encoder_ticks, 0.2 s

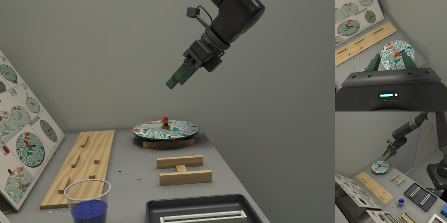R joints 29 37 94 69 27 86, 573 -203 167, 70 10 -71, 14 -99 0, 62. Torso joints 492. Camera 183 490 275, 51 -83 -23, -86 -51 -3
2377,2472,3113,2828,2357,3026,62,492

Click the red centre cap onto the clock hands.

2377,2437,3137,2809,2361,3048,90,492
